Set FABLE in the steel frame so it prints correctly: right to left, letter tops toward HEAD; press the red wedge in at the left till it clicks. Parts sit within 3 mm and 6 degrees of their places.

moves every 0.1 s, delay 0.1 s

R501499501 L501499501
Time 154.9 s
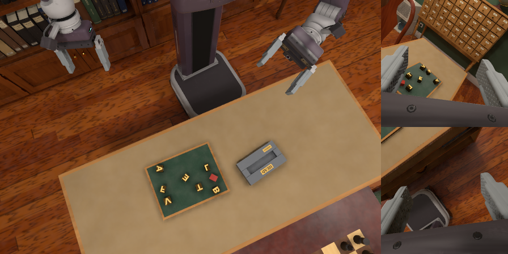C574 R429666341508593463400507497094e456553379 L553646323436507424426468559094e584581398

B505502500
B516506500
B527511500
B529512500
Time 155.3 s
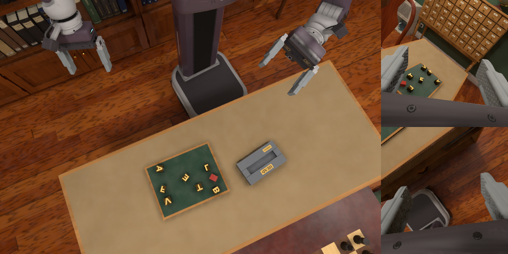C574 R431666339508592463400507497094e459553377 L555645322436507424426468559094e587581396

L506502496 B521509500
hold
hold
hold
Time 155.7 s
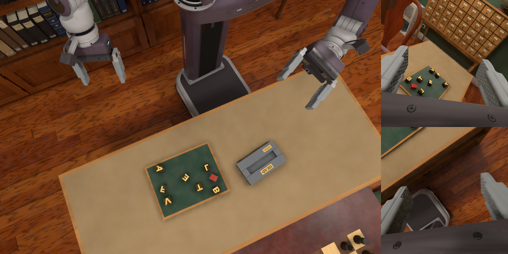C574 R441666331507593464400506497094e466553371 L565647314436507424426467559094e594581391

hold
hold
hold
hold
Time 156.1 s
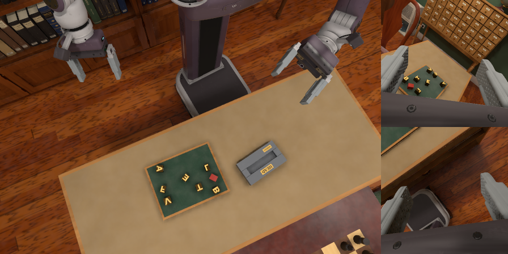C574 R438666334508593463400507497094e466553371 L561646316436507424426468559094e594581391

hold
hold
R502497497499504501497 L504499510
R506495489498508502490 L511499517
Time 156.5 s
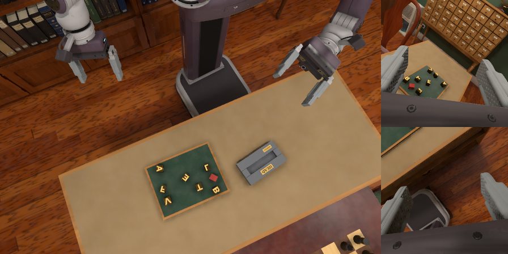C574 R438666333507593463400507498093e466553371 L562646316436507424426468559094e594581391

R510493481497512504494 L518499525
R511491477497515505495 L522499530
R512491475497516505500 L524499534
R512491474496517505494 L523499535
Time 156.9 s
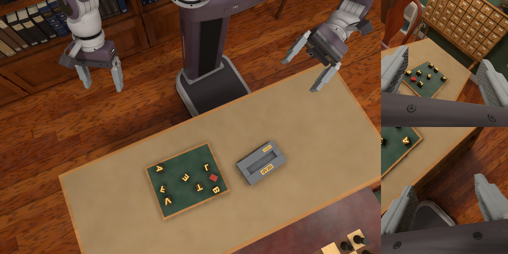C574 R442664325495591460401501516079e473551370 L569646327436508423426468559094e598579395

R511491474495518505500 L523499536
R512491475496518505494 L523499537
R512491475496517505500 L524499537
R512491475496517505493 L524500536
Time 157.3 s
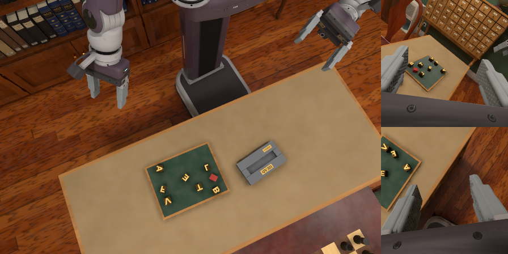C574 R447661314477589459409495541067e484552369 L579646342436508423425468558094e604577403

R512492475496517505500 L524500536
R513493475496518505495e515510492 L524499536
R512494475496518505500e511507485 L523499536
R512495475496517505496e509505479 L523499536
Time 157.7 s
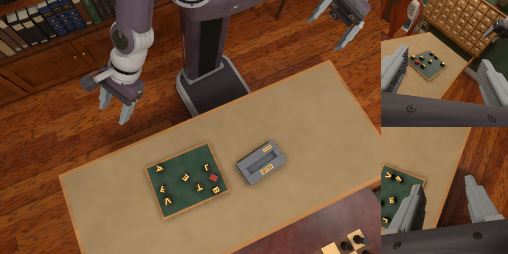C574 R452658304460584463423491563055e492556368 L589646357437508423425468558094e612576412

R512496475496517505500e508505474 L522499534
R512495475496517505500e509505471 L521500532e509500511
R512496476496517505500 L517500527e510503517
R512497476496517505500 L513500521
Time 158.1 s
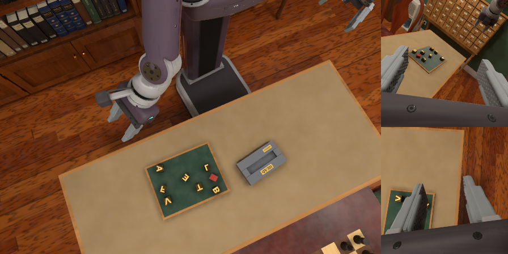C574 R457656293445579471442490581051e495558357 L598646371436508423425468559094e618576422

R512497476497518505500 L507500512
R512497476497518505500
R512499476496517505500
R511499477496517505500
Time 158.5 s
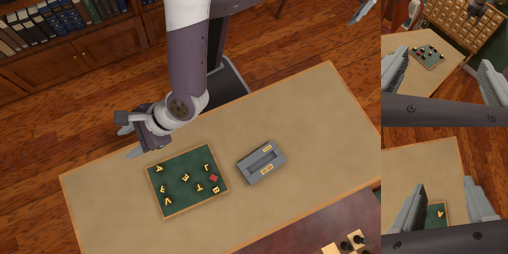C574 R462655283433573484466490594051e501564345 L601646375436508423426468559094e620576426

R512499477496517505500 L500499501
R513500478496517505500
R513501478496517506500
R512501478496517506500
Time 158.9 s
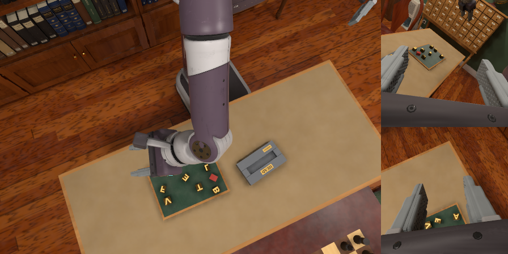C574 R467656275427568496488493599051e506574332 L601646375436508423426468559094e620576426

R512502478496517505500
R511502479497516505500
R509503484497513504500
R507502488497509503500
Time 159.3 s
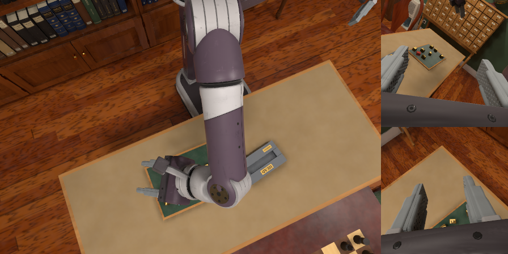C574 R474657264422561514516498599051e511590320 L601646375436508423426468559094e620576426

R503500494498505502500
hold
hold
hold
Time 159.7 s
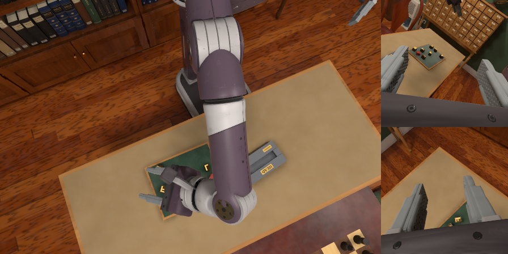C574 R475658262422560518523500597051e512598315 L601646375436508424426468559094e620576426

hold
hold
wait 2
R500498502
hold
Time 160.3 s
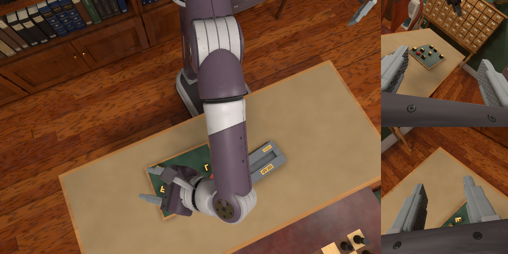C574 R475658262422560518523500597051e512598316 L601646375436508424426468559094e620576426

hold
hold
R499501501e500502500 L500500501e500502500
R499504501e500506500 L500504501e501505499
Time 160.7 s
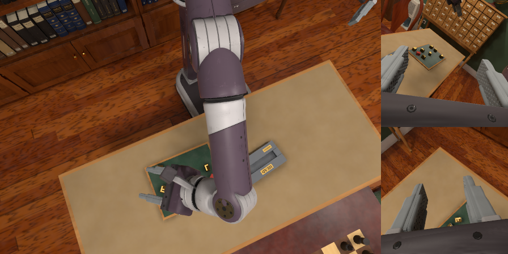C574 R475657262422560518523500597051e512598316 L601646375436508424426468559094e620576426

R499509502e500511500 L500509501e501510499
R500513502e500515500 L499514501e501515499
R500518501e501519499 L500519501e502519499
R500521501e501521499 L500521501e503521499
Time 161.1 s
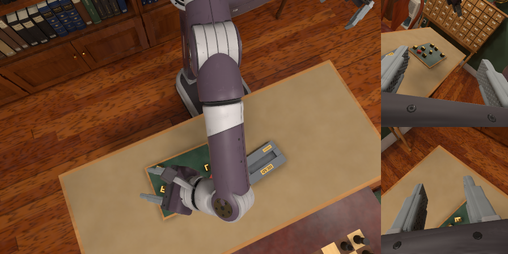C574 R475662262422560518523500597051e512602316 L601651375436508424426468559094e620580425

R500521501e500521499 L500521501e502521499
R500517501e500519500 L500518502e500519500
R500517502e500519500 L500517502e499519500
R500518502e500520500 L499518501e500520500
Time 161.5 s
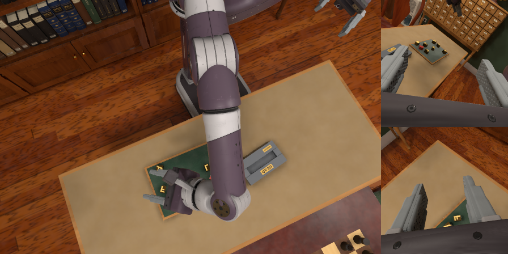C574 R475670262422560518523500597051e512610315 L601659375436508424426468559094e621589425

R500518501e500520499 L499519501e500520499
R500517501e500519499 L500518501e501519500
R499518501e500519499 L500518501e501519500
R499516501e500518500 L500516501e500518500
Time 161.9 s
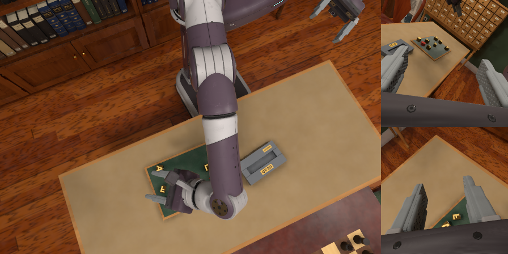C574 R475679262422560518523500597051e512618315 L601668375436508424426468559094e621597425

R500516501e500518500 L500516501e500518500
R500516501e500518500 L500516501e500517500
R500515502e500517500 L499516501e500517500
R500516502e500517500 L499516501e500517500
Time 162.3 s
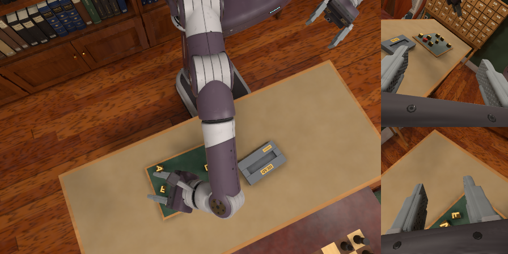C574 R475685262422560518523500597051e512625315 L601674375436508424426468559094e621604425

R500516501e500517500 L500516502e500517500
R500515501e500517499 L500515502e500517500
R499514501e500516500 L500514501e500516500
R499515501e500517500 L500515501e501517499
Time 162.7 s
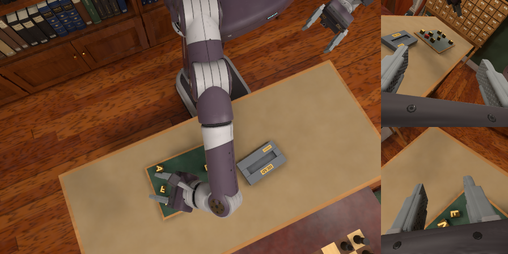C574 R475692262422560518523500597051e512632315 L601681375436508424426468559094e621611425

R500515501e500517500 L500515501e500517499
R500515501e500517500 L500516501e500517500
R500515501e500517500 L500516501e500517499
R500515501e500517500 L499516501e500517499
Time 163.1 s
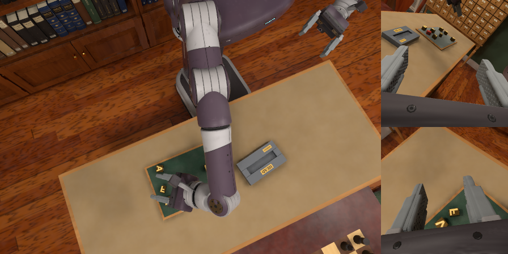C574 R475700262422560518523500597051e512639315 L601689375436508424426468559094e621617425

R500515501e500516500 L499515501e499516500
R500515501e500516500 L500515501e500516500
R499515502e500516500 L500515501e501516500
R500513501e500516500 L500514501e501515500
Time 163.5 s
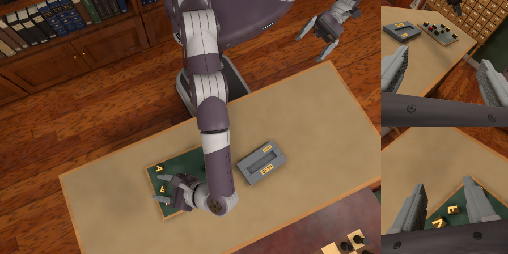C574 R475707262422560518523500597051e512646315 L601695375436508424426468559094e621624425

R500513501e500516500 L500514501e500515500
R500514501e500516500 L500514501e500516500
R499513501e500515500 L500512501e498514500
R500508501e500512501 L499508501e496510501
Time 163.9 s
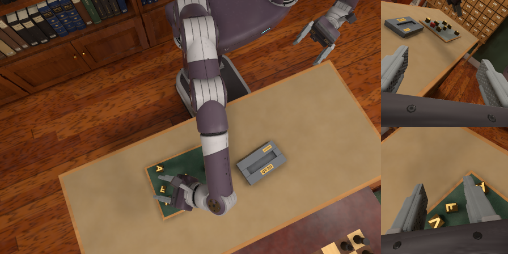C574 R475713262422560518523500597051e512652315 L601701375436508424426468559094e621631425

Re500506500
Re500502500 Le500502500
hold
hold
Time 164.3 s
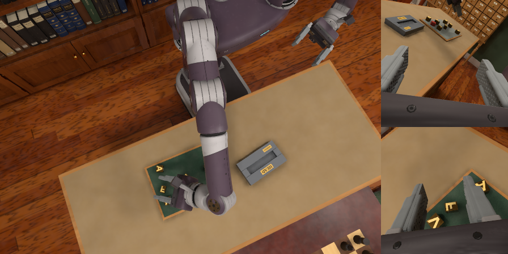C574 R475714262422560518523500597051e512655316 L601703375436508424426468559094e620633426

hold
R499505501 L500499501
R498512502
R497519502
R497522502
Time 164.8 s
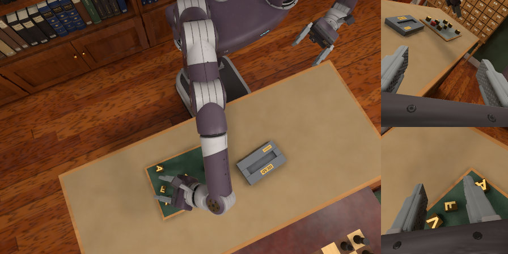C574 R475716262422560518523500597051e512656315 L601703375436508424426468559094e620633426

R497520501
R498516501
R499509501
hold
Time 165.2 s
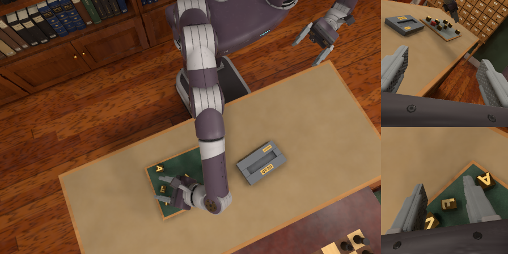C574 R474725262422560518523500597051e511662314 L601703375436508424426468559094e620633426

hold
hold
R500503501500500500484
R500507500500500500478
R500510500
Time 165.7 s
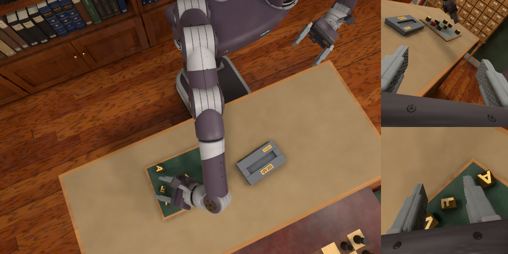C574 R474726262422560518523500597051e511663314 L601703375436508424426468559094e620633426

R500511501
R500511501
R500510501
R500507501
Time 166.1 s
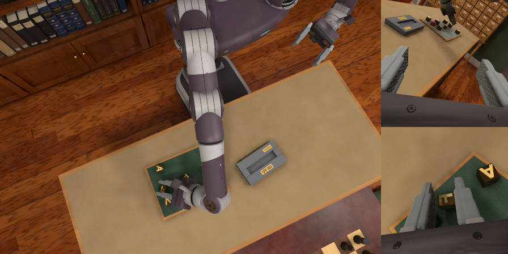C574 R474731262422560518523500597029e512667314 L601703375436508424426468559094e620633426

R500505501
hold
hold
hold
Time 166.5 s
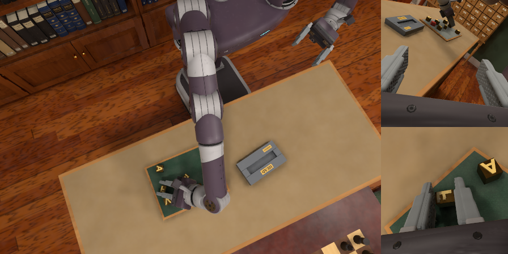C574 R474734262422560518523500597029e512669314 L601703375436508424426468559094e620633426

R500500501500500500471
hold
hold
hold
R500496501
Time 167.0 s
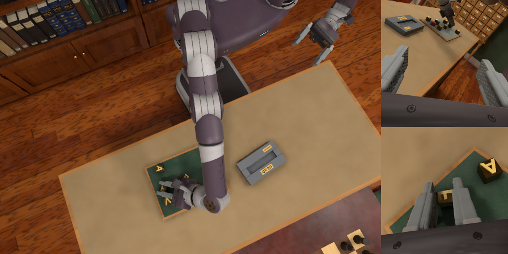C574 R474734262422560518523500597025e512669313 L601703375436508424426468559094e620633426

R500490501
R502482501500499500500
R507477503500498500500
R517477506500496500500
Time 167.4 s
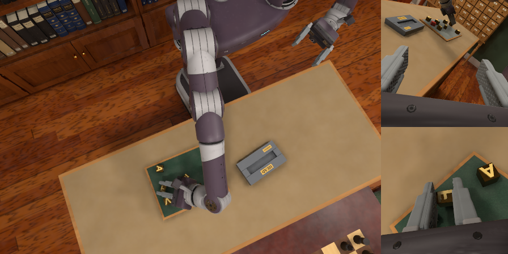C574 R474731262422560518522500598025e512666314 L601703375436508424426468559094e620633426

R529480509500492500500
R541484511500489500500
R550489513500487500500
R555493514501486499500
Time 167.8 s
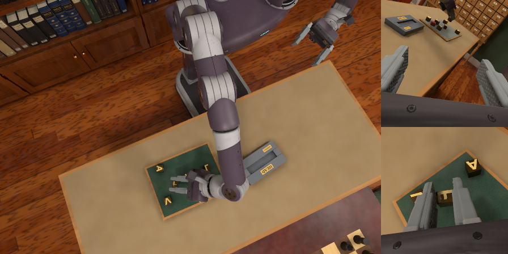C574 R488722266420560507509501600025e518654319 L601703375436508424426468559094e620633426

R556496514501485499500
R556498514500485500500
R556499514500485500500
R556500514500485500500
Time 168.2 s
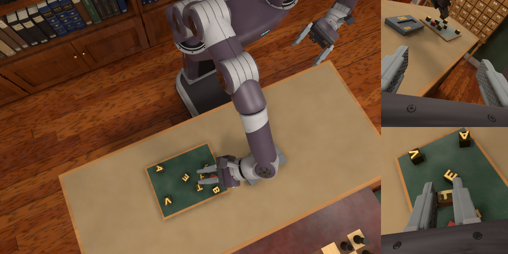C574 R511721271420560489487500599025e530647328 L601703375436508424426468559094e620633426

R556501514500485499500
R556503514501485499500
R556504514501485500500
R555506514500485500500
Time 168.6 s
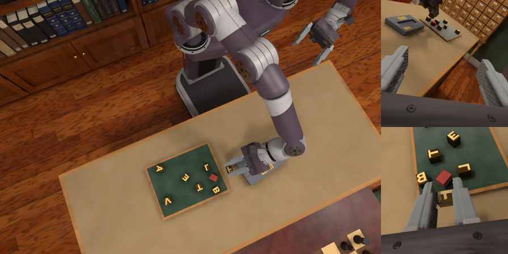C574 R534722277425560473466500594025e542645336 L601703375436508424426468559094e620633426

R554507513500485499500
R548508512500487499500
R539507510500489500500
R525505507500493500500
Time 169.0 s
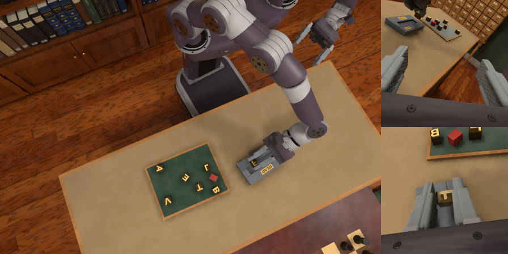C574 R553724282431560460449500586025e552648344 L601703375436508424426468559094e620633426

R511502503
R502500500500499499500
hold
hold
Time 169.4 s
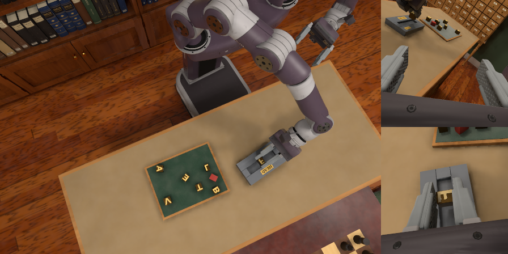C574 R559726284434560455444500583025e555650346 L601703375436508424426468559094e620633426

R494500497
R489502493
R484503489
R482504487500501500500
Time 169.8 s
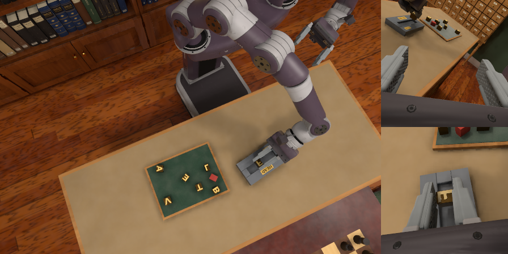C574 R557727282434560455444500583025e554650345 L601703375436507424426468559094e620633426

R485506490
R489508493
R494509497
R497509499
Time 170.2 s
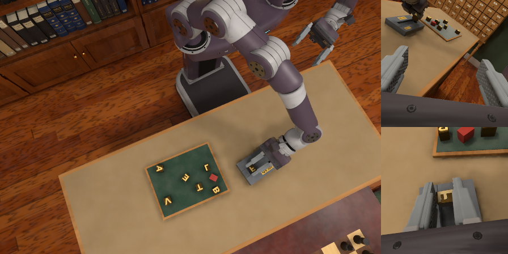C574 R552729278433560456445500583025e551651341 L601703375436508424426468559094e620633426

R499508500
R498507500
R497506500
R497503500
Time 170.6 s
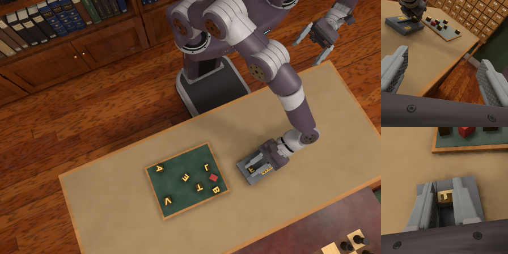C574 R551733277433560456445500583025e552654341 L601703375436507424426468559094e620633426

hold
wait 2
R498500500
R499499501500500500514
R499499501500500500510
